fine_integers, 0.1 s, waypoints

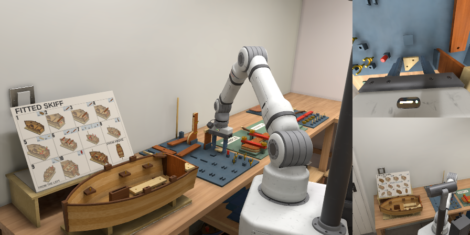R 396 -486 28, 1 0 -100, 95 -33 1, 50. Camera 46 1097 698, 33 -89 -30, -93 -36 4
39561,-48632,2820,25553,18198,101,5033

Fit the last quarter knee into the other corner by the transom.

39557,-48627,2845,25481,18313,98,147
